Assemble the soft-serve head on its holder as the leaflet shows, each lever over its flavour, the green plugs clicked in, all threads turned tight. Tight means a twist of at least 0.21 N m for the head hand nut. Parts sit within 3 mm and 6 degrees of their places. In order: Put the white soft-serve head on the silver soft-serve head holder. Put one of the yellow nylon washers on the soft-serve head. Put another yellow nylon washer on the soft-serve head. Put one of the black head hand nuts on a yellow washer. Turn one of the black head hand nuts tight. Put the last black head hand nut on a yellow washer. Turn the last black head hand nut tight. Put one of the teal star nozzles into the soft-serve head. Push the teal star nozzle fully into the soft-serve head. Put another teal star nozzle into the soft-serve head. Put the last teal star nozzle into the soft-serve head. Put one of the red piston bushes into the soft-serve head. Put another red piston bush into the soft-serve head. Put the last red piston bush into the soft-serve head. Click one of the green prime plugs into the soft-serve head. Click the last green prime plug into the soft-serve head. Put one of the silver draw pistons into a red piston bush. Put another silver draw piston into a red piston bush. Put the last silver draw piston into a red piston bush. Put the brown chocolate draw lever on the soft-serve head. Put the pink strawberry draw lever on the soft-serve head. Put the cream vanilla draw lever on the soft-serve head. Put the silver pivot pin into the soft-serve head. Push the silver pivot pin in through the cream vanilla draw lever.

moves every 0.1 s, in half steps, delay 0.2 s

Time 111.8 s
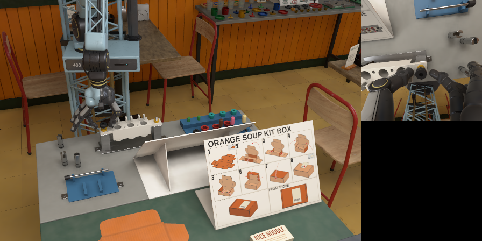C534 R430716563500600500407499463038t500468676i530618662m500529678r470621660e423548623

R500500500500398500500r500502498
R500500500500398500500
R498500500500398500500r500503497
R498500500502400500500
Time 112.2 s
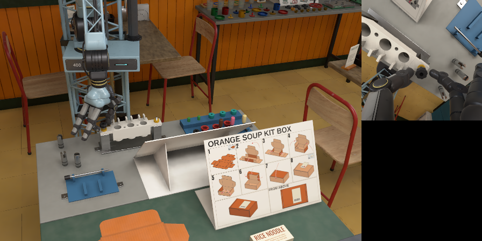C534 R430716563499600499459499409038t500468676i530625657m500529678r470622659e415547621

R500500500502400500500
R500500500500398498500
R500500502500398498500r500504496
R498500502500400500500
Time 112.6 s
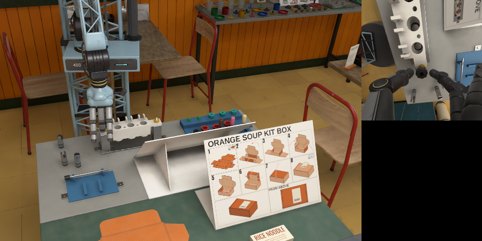C534 R430717563499600500534500406038t500468676i530625657m500529678r470622659e407548619

R500500500500402500500t500503500m500497500r500503497
R500500498500410500500t500504500m500495500
R498500500500426500500t500504500
R500500500500450500500t500504500m500495500r500503497
